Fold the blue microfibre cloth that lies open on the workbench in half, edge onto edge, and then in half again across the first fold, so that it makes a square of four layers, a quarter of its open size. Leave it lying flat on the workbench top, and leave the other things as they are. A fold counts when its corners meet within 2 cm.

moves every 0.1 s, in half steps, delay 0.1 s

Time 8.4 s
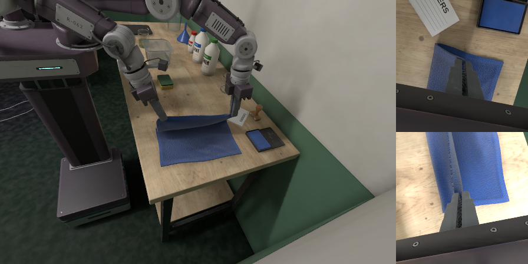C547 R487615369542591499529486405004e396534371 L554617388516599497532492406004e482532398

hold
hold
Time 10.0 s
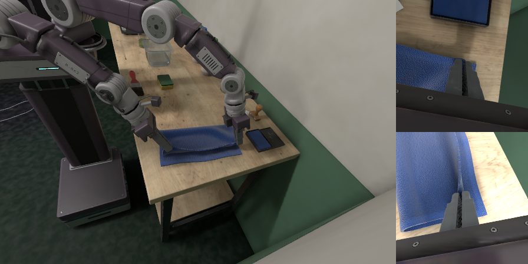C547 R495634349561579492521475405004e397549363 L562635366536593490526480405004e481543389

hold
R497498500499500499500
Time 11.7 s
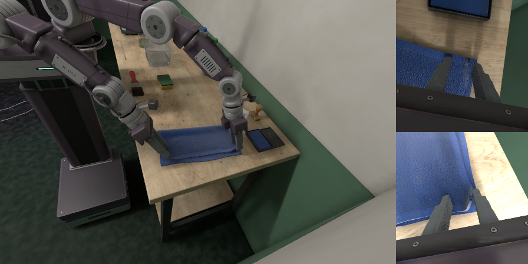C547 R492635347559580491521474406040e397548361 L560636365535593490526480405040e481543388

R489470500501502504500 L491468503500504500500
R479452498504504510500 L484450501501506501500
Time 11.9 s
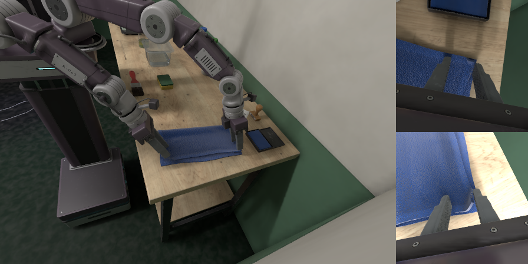C547 R492634347559580491521474406040e397547361 L560635365535593490525481405040e481543388

R465434493505508517500 L475440500507518504500
R448424484507508521500 L465440498511528506500
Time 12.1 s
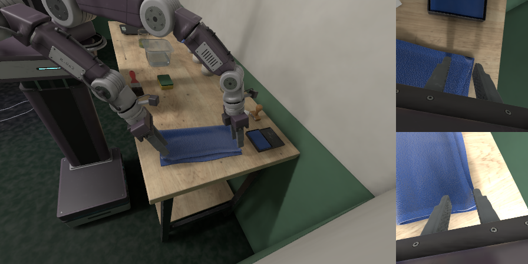C547 R491629347556582492520476405040e397542361 L559630365534593490523481405040e480537388

R434426473505510523500 L455444497514534506500
R421436465505510526500 L446452497514534506500
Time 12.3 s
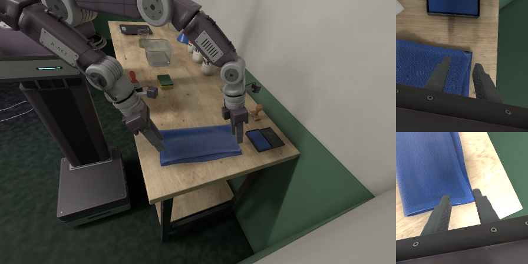C547 R486622346550586492519480404040e395534360 L556624365532594490514485402040e479531388

R411448461504510527500 L441460497513534507500
R406460458505510526500 L436468495511536509500
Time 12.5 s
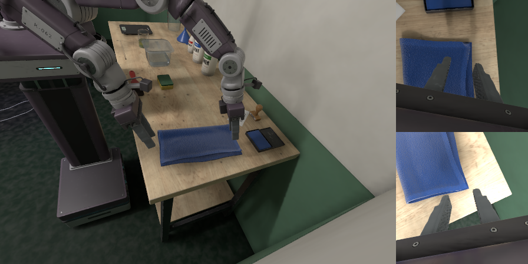C547 R479615342542590492517484403040e393526359 L551619364529595491502490400040e477524387

R400472458505510526500 L432474494510536507500
R397480461505510526500 L431480492510536507500
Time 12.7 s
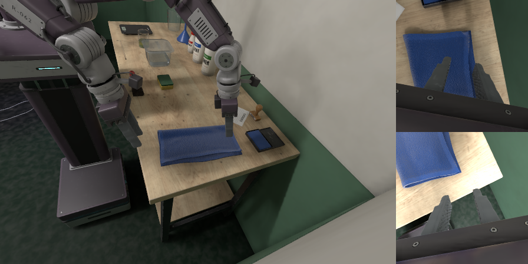C547 R469611338534594492515487402040e390519356 L544616364525596492489494401040e474518387

R396486465507512527500 L431486492511536509500
R394490469507512527500 L429492494513534507500
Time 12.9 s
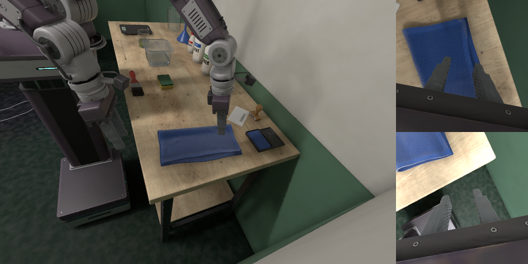C547 R459608333525597493512490401040e387514354 L537614363522597492476498403040e471513387

R396494476507510527500 L429498494513534507500
R398496485507508524500 L429500491513534507500
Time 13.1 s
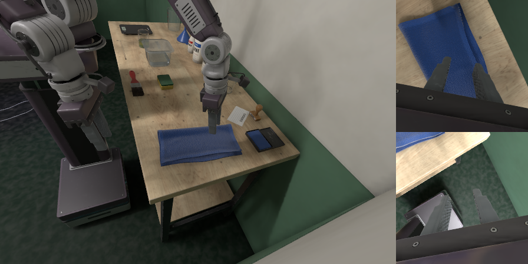C547 R448607330516599495509494401040e384510352 L530613362519598494463501407040e469509386

R412498494505508520500 L431504492513534507500
R434500501506506514500 L431506492510536507500
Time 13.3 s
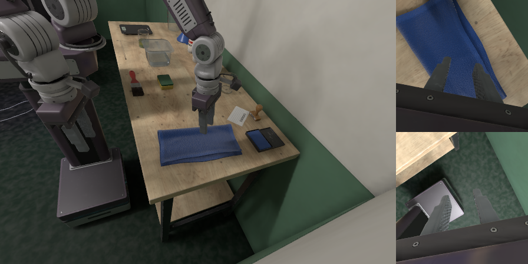C547 R438607328507600498506497400040e381507350 L523613361516599496452505413040e466506384

R462500504504504510500 L432510491510536507500
L432514491510534507500
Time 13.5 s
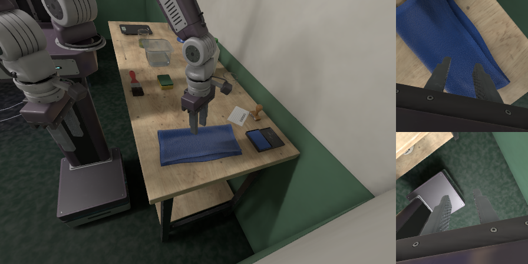C547 R432607328503600499504499400040e379505350 L518614360514599498443507418040e463504383

R496500501 L432520491508536503500
L434522489508536500500
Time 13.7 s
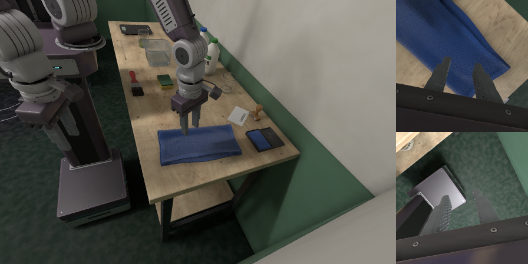C547 R429607328500600500503500400040e379505349 L509616359511599501431508428040e461503381

L434526489507536499500
L435530491506536500500
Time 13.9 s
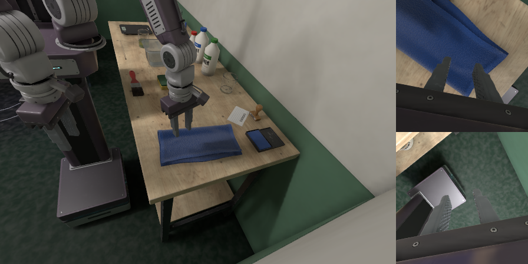C547 R429607328500600500503500400040e379505349 L502618358512599502421510439040e459502378

L441534491506536500500
L449536491506534500500
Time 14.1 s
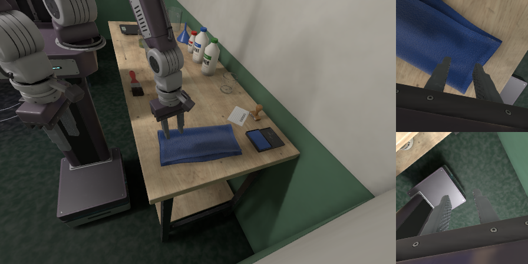C547 R429607328500600500503500400040e379505349 L496622357512599503414512450040e457502376

L459536493506528500500
R497498500 L470530495503520500500
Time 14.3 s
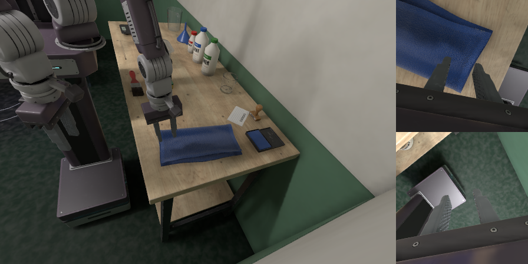C547 R429607328500600500503500400040e379505349 L491625356513599503410513459040e456503373

L483516497501510499500
L492504500500504500500
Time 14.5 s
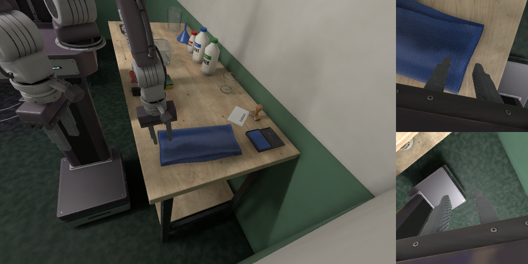C547 R429607328500600500503500400040e379505349 L487629355513599504406514470040e456505371

hold
hold
